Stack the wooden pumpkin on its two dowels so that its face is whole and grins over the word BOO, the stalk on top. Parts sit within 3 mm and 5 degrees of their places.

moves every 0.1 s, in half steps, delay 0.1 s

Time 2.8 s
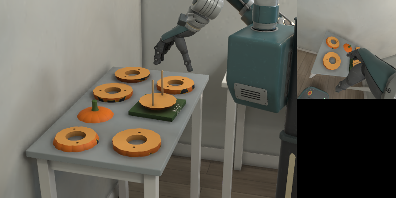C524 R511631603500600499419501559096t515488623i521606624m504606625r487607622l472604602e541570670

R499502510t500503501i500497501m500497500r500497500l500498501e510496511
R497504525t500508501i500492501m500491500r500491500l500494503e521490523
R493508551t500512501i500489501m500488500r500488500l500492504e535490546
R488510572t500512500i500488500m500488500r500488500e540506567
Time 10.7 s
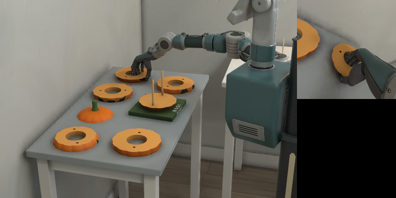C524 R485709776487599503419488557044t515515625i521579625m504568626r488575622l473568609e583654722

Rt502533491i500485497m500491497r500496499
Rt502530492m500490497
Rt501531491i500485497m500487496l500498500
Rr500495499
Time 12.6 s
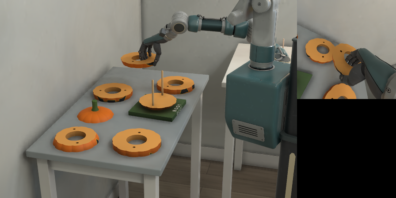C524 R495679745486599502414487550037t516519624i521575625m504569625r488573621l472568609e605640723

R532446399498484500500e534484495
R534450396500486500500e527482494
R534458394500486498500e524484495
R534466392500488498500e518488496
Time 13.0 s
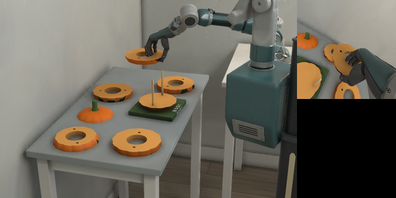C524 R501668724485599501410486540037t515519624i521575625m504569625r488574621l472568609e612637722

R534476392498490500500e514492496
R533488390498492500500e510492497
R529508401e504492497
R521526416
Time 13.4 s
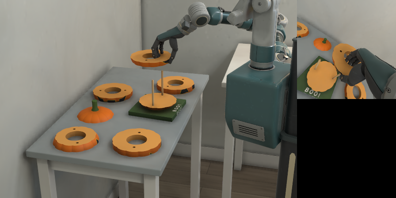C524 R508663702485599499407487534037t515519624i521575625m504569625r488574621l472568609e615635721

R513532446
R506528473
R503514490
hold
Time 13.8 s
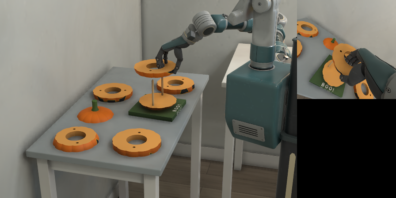C524 R511668690486599498407487533037t515519624i521575625m504569625r488574621l472568609e614634721

hold
hold
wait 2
R506500497502500502500
R508502497
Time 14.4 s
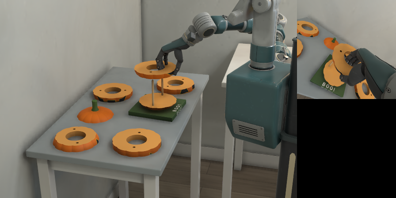C524 R511669690486599498407487533037t515519624i521575625m504569625r488574621l472568609e614635721

R510502497502502502500
R508502497
R506502497
hold
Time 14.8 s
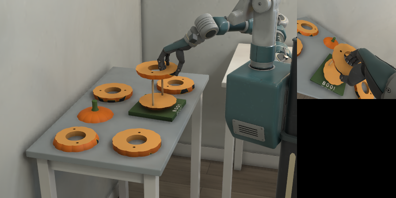C524 R513670690485599499407486534037t515519624i521575625m504569625r488574621l472568609e615635721

hold
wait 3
R501496496
hold
hold
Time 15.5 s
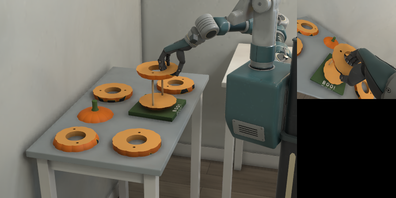C524 R513670690485599499407486534037t515519624i521575625m504569625r488574621l472568609e616636721

hold
R499504496
R499510496502502502500
R499516496
R501518496
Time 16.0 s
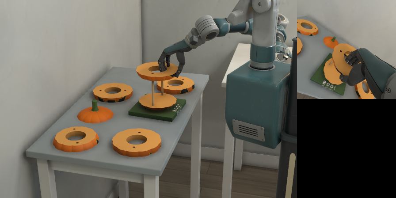C524 R513671689485599500407486534037t515519624i521575625m504569625r488574621l472568609e615636721

R502520498
R500526498
R500540498
R500554498t499530491m500487495
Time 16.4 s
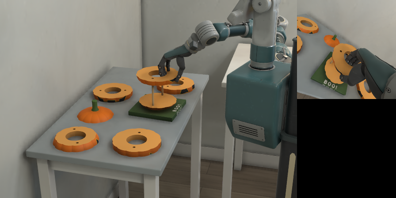C524 R513677689485599500407485534037t515519624i521575625m504569625r488574621l472568609e616638722

R500560498
R500562498
R500562498e502522502
R500560498e502518502
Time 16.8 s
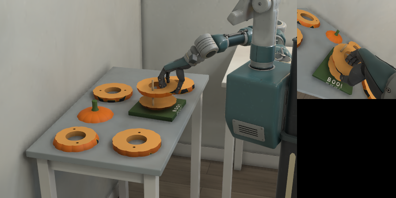C524 R513690689485599500407486534037t514519624i521574625m504569625r488574621l472568609e616643722

R499546496
R500530498
R500514498
hold
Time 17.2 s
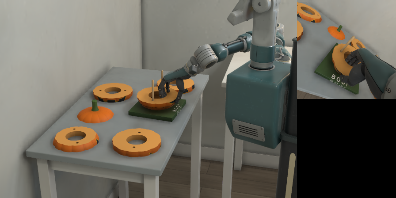C524 R513699689485599500407486534037t514519624i521574625m504569625r488574621l472568609e615646723

hold
hold
R499498496500500500500t500516497i500493499m501493498r500498500
Rt501500500i500500501m500499500r500500501
Rt500499500i500501500m500501500r500501500l500501500
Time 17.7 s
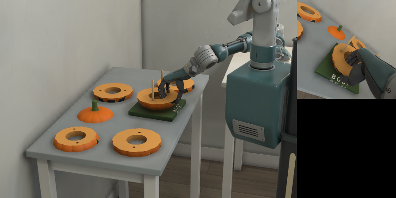C524 R513699689485599500407486534038t515518624i521575625m504569625r488574622l472568609e615646723

Rt500499500i500502500m500502500r500502499l500502500
R502500498t500499500m500502500r500503499l500503500
Rt500498500i500503500m500503500r500503500l500504500
Rt500493500i500508500m500511500r500508500l501511500
Ri500509500m500512500l501513500
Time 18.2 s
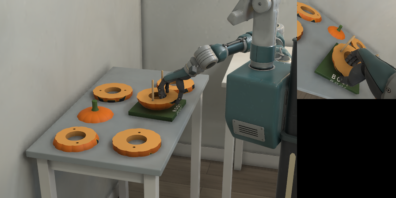C524 R513699689485599500407485534046t515515624i521578625m504573626r487578621l472572609e615646723

Rt500496500i500505500r500505500
Ri501500500l500505500
Ri500498500l499503500
hold
Rt500501500
hold
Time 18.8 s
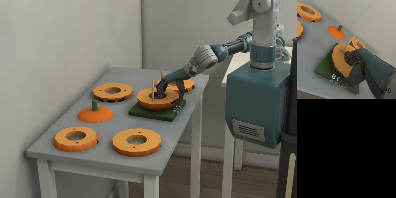C524 R513699689485599500407486534059t515510624i521583625m504584626r487584621l472586609e615646723

hold
R500486498t500497500i500504500m500503500r500504500l500503500
R500470498
R500444498
R499420496
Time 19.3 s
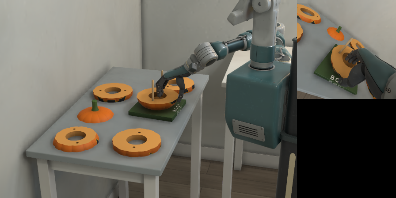C524 R513695689485599500407486534064t515508624i521587625m504586626r487587621l472589609e615645722

R498400498e505458495
R488396502
R458414516500506500500
R425440530500514498500
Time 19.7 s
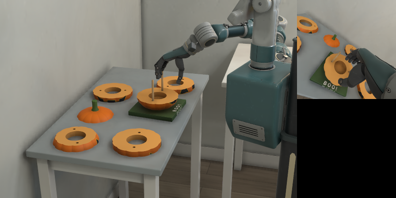C524 R511675690484599500407485535064t515507624i521587625m504586626r487588621l472589609e615638722

R412468536498524498500
R418486536498534500500
R432498532500538500500e422478491
R439502527500540500500e425476486
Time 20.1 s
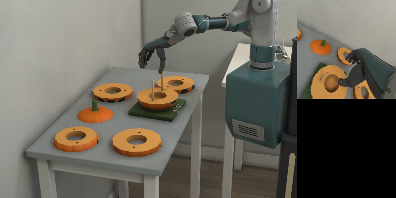C524 R494669699486599501416487552064t515507624i521587625m504586626r487588621l472589609e598632721

R444506522500540500500
R448510521500540500500
R450512521498538500500
R452514519498538498500
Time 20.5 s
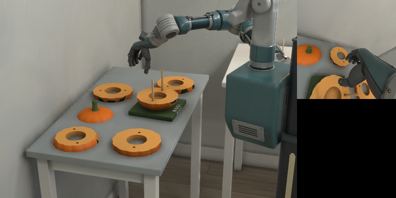C524 R482671704487599505434488574064t515507624i521587625m504586626r487588621l472589609e583628718

R454516518500538498500
R454520516500540500500
R454522518500540500500
R452524519498538500500
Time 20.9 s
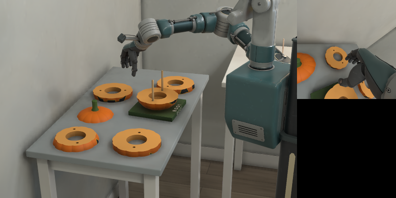C524 R473675709490599507458490590064t515507624i521587625m504586626r487588621l472589609e568628713

R450528521498538498500e430510461
R448532521500538498500
R441542524500538498500
R435554527500536500500
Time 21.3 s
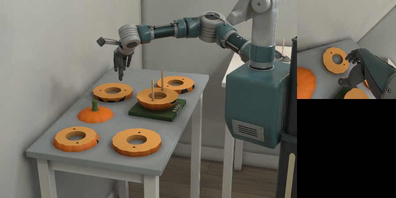C524 R462681714493599508484491598064t515507624i521587625m504586626r487588621l472589609e553630705

R437562527500526500500
R447562524500516500500
R466548515
R481532507
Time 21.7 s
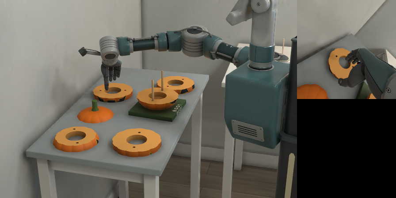C524 R450694720496600508501492600064t515507624i521587625m504586626r487588621l472589609e537640693

R494514503
hold
hold
hold
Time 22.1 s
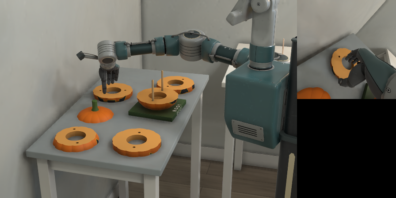C524 R448697721495600509501491600064t515507624i521587625m504586626r487588621l472589609e535643691

R506508499
R514522502
R517538506502502500500e510512511
R515548504t500503500i500497500m500497500r500497500l500498500
R508544499t500506500i500495500m500495500r500495500l500496500
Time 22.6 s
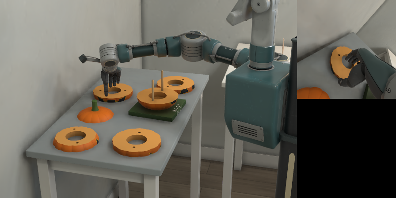C524 R451701722495599509501491600064t515507624i521587625m504586626r487588621l472589609e536645693

R504534497m500495500r500495500l500496500
R502518500t500505500i500495500m500495500r500495500l500496500
R502506498t500504500i500498500m500498499l500497500
Rt501511499i500494500m500497499
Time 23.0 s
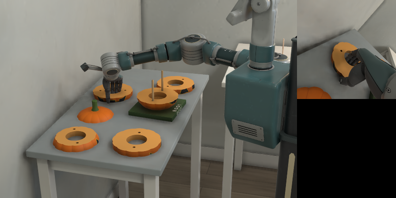C524 R452709722495599509501491600053t515513624i521582625m504581626r487582621l472584609e536648693

Rt500503500i500496500m500497500r500496500l500497500
Rt500498500i501500500m500496500r500495500l500496500
Rm500495500r500495500l500496500
Rm500495500r500501500l500496500
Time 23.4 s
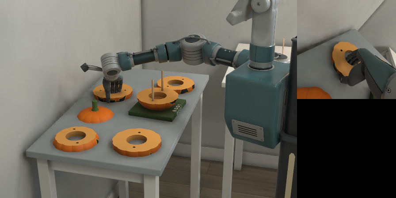C524 R452709722495599509501491600048t515516624i521579626m504577625r487578621l472579609e537648693

Rm500495500l500496500
Rm500495500l500496500
Rt500506500i499497500m500499500r500499500
Rt501519497i499491499m500497499r500498500
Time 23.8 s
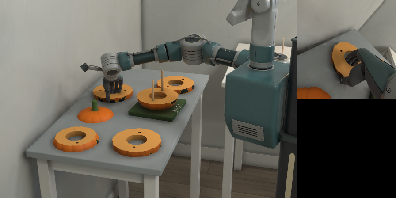C524 R452709722495599509501491600047t515513624i522580625m504571625r487579621l472574609e537648693

Rt502530494i499485498m500494498r500497500
Rt502531492i500484497m501491497r500496500
Rt502531491i500481496m501488496l500499500
Rm501487496r500495499l500497500
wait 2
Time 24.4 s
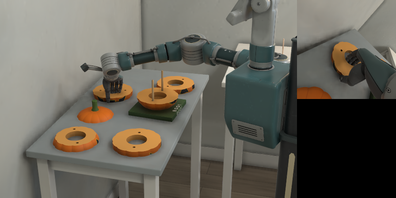C524 R452709722495599509501491600042t516518624i521577625m504572625r488577622l472572609e537648693

hold
R501486496
R505472495
R513448490502498502500
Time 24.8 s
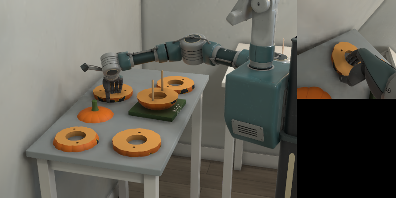C524 R452708722496599509501491600042t516518624i521577625m505572625r488576621l472571609e537648693

R522430485502494502500
R535416475500482500500t500531491i501485497e543444536
R547414471500472500500
R552422471502466500500
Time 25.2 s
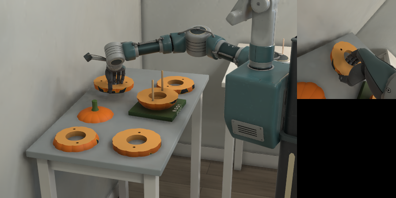C524 R455696719494599509496491599040t517518624i520574625m505572625r488578621l472570609e543640699

R551434473502464500500
R549444475500464498500t498531491
R547450475500464498500
R549454477500462500500e569480533
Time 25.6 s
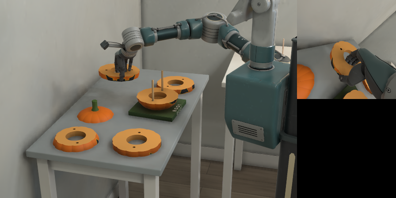C524 R466681714492599508471490595040t517518624i520574625m505572625r488578621l472570609e558631709

R549458477500462500500e569482529
R550460479500464500500e568490527
R548464479500464500500e568492523
R550466479500462500500
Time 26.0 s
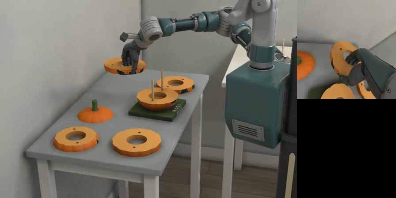C524 R476673709490599505447491584040t516518624i520574625m505572625r488578621l472570609e572627715

R552466479500462500500
R554470478500464500500
R555472476500464500500t497531491i501488498
R559476472500464500500
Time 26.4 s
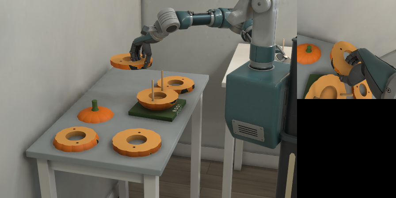C524 R486666705489599502426491567040t516518624i520574625m505572625r488578621l472570609e587627719

R562480469500464500500
R573492462502464500500e578516507
R579504455502466500500e581520505
R574518451500476500500e569522501
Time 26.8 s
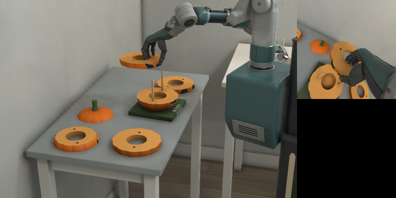C524 R500663699489599499411491545040t515518624i521574625m505572625r488579621l472570609e602630721

R560530455e553522501
R538530467500496500500e532516500
R519522479
R509510491
